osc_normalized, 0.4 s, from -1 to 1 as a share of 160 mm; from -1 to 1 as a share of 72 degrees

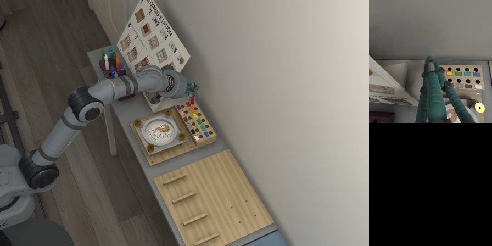R 842 101 961, 67 19 -72, 58 -74 34, 17. Base. Camera 299 -895 2295, 27 53 -81, 91 -41 4

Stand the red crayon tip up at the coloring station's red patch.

[0.000, 0.000, -0.003, -0.003, -0.006, 0.000, 0.51, 0.000, 0.000, 0.000]
